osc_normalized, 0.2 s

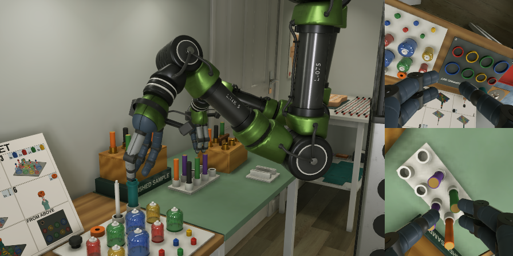R 475 -153 146, 0 0 -100, -72 70 0, 22, tips 0 -20 146, 12 19 147, -12 19 146. L 362 450 285, 27 8 -96, -10 99 5, 25, tips 0 21 145, 12 -21 146, -12 -20 146. Base. Camera -18 1077 554, 37 -89 -25, -92 -39 0

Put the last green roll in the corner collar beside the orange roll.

[0.001, 0.009, -0.021, 0.000, 0.000, 0.000, 0.64, 0.000, 0.000, 0.000, 0.000, 0.000, 0.000, 0.000, 0.000, 0.000, 0.000, 0.000, 0.000, 0.000, 0.000, 0.000, 0.61, 0.000, 0.000, 0.000, 0.000, 0.000, 0.000, 0.000, 0.000, 0.000, 0.000, 0.000, 0.000]
